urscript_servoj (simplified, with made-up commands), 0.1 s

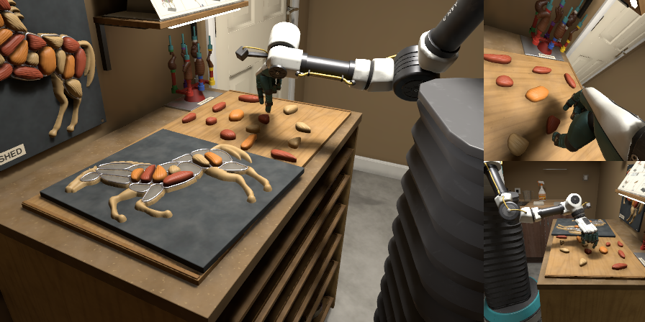R joints 9 32 88 -2 -83 67, 436 -523 66, 0 0 -100, 37 -93 0, 32, tips 15 15 124, 15 79 125, 6 43 74, -10 40 66, -22 39 60. Torso joints 443. Base. Camera 335 569 471, 14 -87 -47, -99 -15 -1
servoj([0.1624, 0.5565, 1.5390, -0.0431, -1.4439, 1.1743])
rq_move(171)
set_thumb([0.015, 0.015, 0.124])
set_index([0.015, 0.079, 0.125])
set_middle([0.006, 0.043, 0.074])
set_ring([-0.010, 0.040, 0.066])
set_little([-0.022, 0.039, 0.060])
set_torso([0.443])
set_base([0.000, 0.000, 0.0000])

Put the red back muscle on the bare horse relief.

servoj([0.2103, 0.5192, 1.4930, -0.1076, -1.5116, 1.2590])
rq_move(170)
set_thumb([0.015, 0.014, 0.124])
set_little([-0.021, 0.039, 0.060])
